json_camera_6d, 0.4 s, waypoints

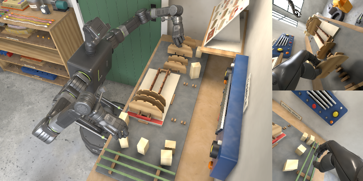R -73 187 940, 11 65 75, 92 22 -32, 16, tips 15 32 124, 24 62 125, 7 62 125, -10 40 66, -21 39 60. L 296 -307 1434, 46 69 56, 37 -72 58, 1, tips 15 -38 124, 24 -54 126, 6 -55 125, -10 -41 58, -21 -40 53. Base. Camera 1071, -8 -64 -76
{"right": {"position": [-0.073, 0.187, 0.940], "rotation": [0.371, -0.726, 0.579, 0.923, 0.216, -0.320], "gripper": 0.016, "thumb": [0.015, 0.032, 0.124], "index": [0.024, 0.062, 0.125], "middle": [0.007, 0.062, 0.125], "ring": [-0.010, 0.040, 0.066], "little": [-0.021, 0.039, 0.060]}, "left": {"position": [0.296, -0.307, 1.434], "rotation": [-0.807, 0.055, 0.587, 0.373, -0.723, 0.581], "gripper": 0.001, "thumb": [0.015, -0.038, 0.124], "index": [0.024, -0.054, 0.126], "middle": [0.006, -0.055, 0.125], "ring": [-0.010, -0.041, 0.058], "little": [-0.021, -0.040, 0.053]}, "base": [0.000, 0.000, 0.000]}

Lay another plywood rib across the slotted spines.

{"right": {"position": [-0.073, 0.188, 0.939], "rotation": [0.371, -0.728, 0.576, 0.923, 0.221, -0.315], "gripper": 0.015, "thumb": [0.015, 0.032, 0.124], "index": [0.024, 0.062, 0.125], "middle": [0.007, 0.062, 0.125], "ring": [-0.010, 0.041, 0.064], "little": [-0.021, 0.039, 0.059]}, "left": {"position": [0.255, -0.295, 1.354], "rotation": [-0.807, 0.056, 0.588, 0.371, -0.727, 0.578], "gripper": 0.000, "thumb": [0.016, -0.050, 0.120], "index": [0.023, -0.048, 0.123], "middle": [0.006, -0.049, 0.123], "ring": [-0.010, -0.042, 0.056], "little": [-0.021, -0.041, 0.051]}, "base": [-0.001, 0.000, 0.000]}
